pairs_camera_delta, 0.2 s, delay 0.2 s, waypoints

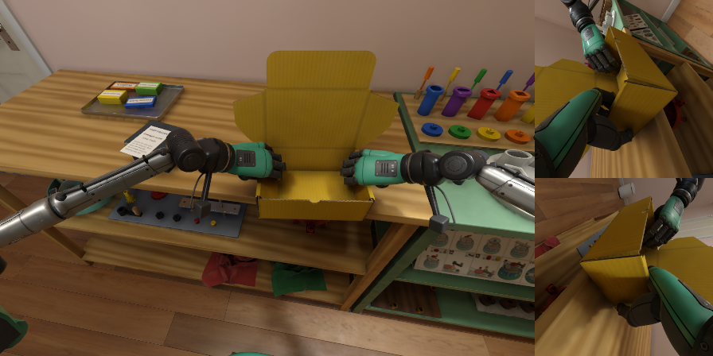R 222 5 599, 1 11 99, -100 -9 2, 4, tips 14 42 123, 21 61 123, 4 62 126, -12 64 121, -28 65 109. L -15 -5 595, 11 19 98, -99 8 10, 33, tips 15 -35 124, 21 -86 125, 4 -80 125, -13 -75 122, -27 -67 110. Base. Head 10 43. Camera 1335, -1 -67 -74

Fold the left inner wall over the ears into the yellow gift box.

R: position x=+2 y=+5 z=+6 rotation rx=+0.8 ry=+0.2 rz=-0.1 grip=-4 thumb thumb_x=+4 thumb_y=+22 thumb_z=-11 index index_x=+0 index_y=-8 index_z=-3 middle middle_x=+1 middle_y=-9 middle_z=-4 ring ring_x=+0 ring_y=-1 ring_z=+0 little little_x=+0 little_y=-2 little_z=-1 | L: position x=+0 y=-1 z=+2 rotation rx=+0.0 ry=-0.7 rz=+0.3 grip=-28 thumb thumb_x=+3 thumb_y=-25 thumb_z=-11 index index_x=+0 index_y=+15 index_z=-1 middle middle_x=+0 middle_y=+8 middle_z=-1 ring ring_x=+0 ring_y=-2 ring_z=+0 little little_x=+0 little_y=-12 little_z=+0 | base forward=-1 left=+0 turn_left=+0.0 | head pan=+0.0 tilt=-0.1
